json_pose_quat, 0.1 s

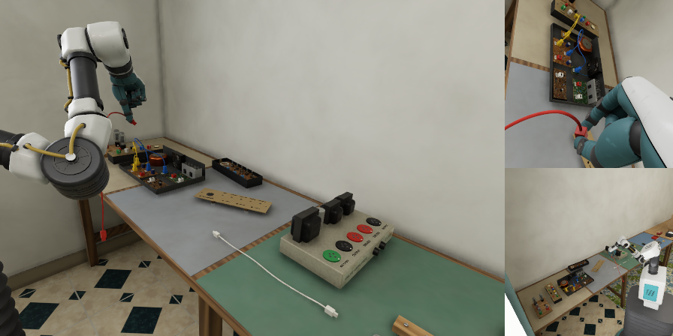R 432 -335 359, 9 -11 -99, 82 58 1, 1, tips 16 36 124, 17 57 126, 7 45 63, -10 43 56, -22 42 51. Base. Camera -204 -930 522, 89 30 -35, 34 -94 5
{"arm": {"position": [0.432, -0.335, 0.359], "rotation": [0.064, 0.460, 0.885, -0.030], "gripper": 0.001, "thumb": [0.016, 0.036, 0.124], "index": [0.017, 0.057, 0.126], "middle": [0.007, 0.045, 0.063], "ring": [-0.010, 0.043, 0.056], "little": [-0.022, 0.042, 0.051]}, "base": [0.000, 0.000, 0.000]}

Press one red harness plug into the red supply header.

{"arm": {"position": [0.436, -0.336, 0.357], "rotation": [0.062, 0.460, 0.885, -0.031], "gripper": 0.000, "thumb": [0.018, 0.048, 0.120], "index": [0.019, 0.044, 0.121], "little": [-0.021, 0.041, 0.051]}, "base": [0.000, 0.000, -0.002]}
